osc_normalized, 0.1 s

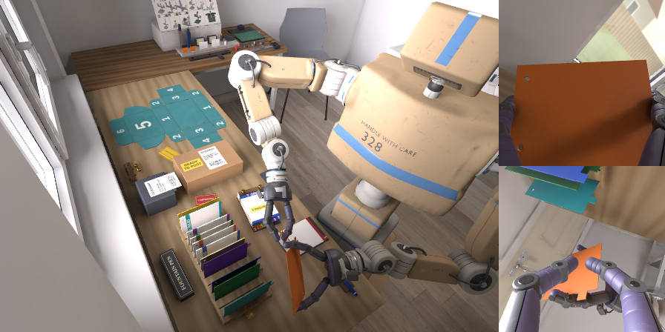R 473 -86 209, 54 65 -53, -84 37 -40, 7, tips 0 -12 146, 0 12 146. L 539 7 206, 84 -53 -5, -36 -63 68, 126, tips 0 80 142, 0 -80 142. Base. Camera 861 111 914, -52 -45 -72, -70 71 7

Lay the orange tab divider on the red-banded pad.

[0.000, -0.043, -0.029, -0.148, -0.062, 0.076, 0.88, 0.000, 0.000, 0.000, 0.000, 0.000, 0.000, -0.076, -0.050, -0.054, 0.129, -0.023, -0.132, -1.00, 0.000, 0.000, 0.000, 0.000, 0.000, 0.000, 0.000, 0.000, 0.000]
